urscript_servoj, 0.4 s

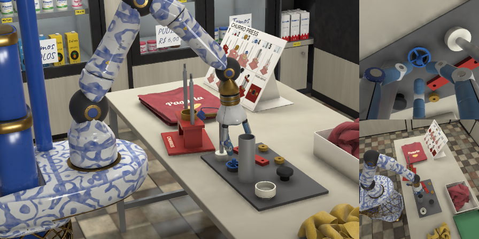R joints 2 23 -13 116 7 38 -53, 470 -102 83, 6 -3 -100, 84 55 3, 24, tips 0 -20 147, 17 10 146, -18 10 147. Torso joints 396. Camera -276 -1585 851, 33 87 -37, 93 -37 -4
servoj([0.0411, 0.4096, -0.2290, 2.0160, 0.1199, 0.6660, -0.9184])
rq_move(211)
set_thumb([0.000, -0.020, 0.147])
set_index([0.017, 0.010, 0.146])
set_middle([-0.018, 0.010, 0.147])
set_torso([0.396])

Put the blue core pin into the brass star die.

servoj([0.0621, 0.4753, -0.2051, 2.0422, 0.1462, 0.5702, -0.9385])
set_index([0.017, 0.011, 0.147])
set_middle([-0.017, 0.011, 0.147])
